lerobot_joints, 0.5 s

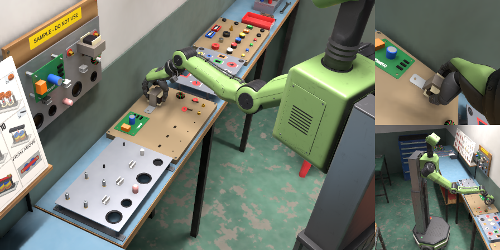R joints 44 -11 52 -61 -21, 701 -24 34, 3 -7 -100, 91 41 -1, 46, tips 15 17 125, 24 78 125, 6 78 125, -10 40 59. Torso joints 721. Base. Camera -354 823 1011, 56 -54 -63, -65 -76 8
{"j1.pos": 44.3, "j2.pos": -11.0, "j3.pos": 52.3, "j4.pos": -61.0, "j5.pos": -20.7, "grip.pos": 48, "thumb_x.pos": 15.4, "thumb_y.pos": 16.6, "thumb_z.pos": 124.6, "index_x.pos": 24.1, "index_y.pos": 77.7, "index_z.pos": 125.3, "middle_x.pos": 6.3, "middle_y.pos": 77.8, "middle_z.pos": 125.3, "ring_x.pos": -9.9, "ring_y.pos": 40.3, "ring_z.pos": 59.2, "t1.pos": 721.1, "forward.pos": 0.0, "left.pos": 0.0, "turn_left.pos": 0.0}

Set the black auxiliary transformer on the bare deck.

{"j1.pos": 34.5, "j2.pos": -6.0, "j3.pos": 80.1, "j4.pos": -78.1, "j5.pos": -8.8, "grip.pos": 33, "thumb_x.pos": 17.3, "thumb_y.pos": 46.1, "thumb_z.pos": 117.4, "index_x.pos": 22.6, "index_y.pos": 62.6, "index_z.pos": 122.4, "middle_x.pos": 5.7, "middle_y.pos": 62.7, "middle_z.pos": 121.3, "ring_x.pos": -9.9, "ring_y.pos": 41.3, "ring_z.pos": 56.6, "t1.pos": 721.3, "forward.pos": 0.0, "left.pos": 0.0, "turn_left.pos": 0.0}
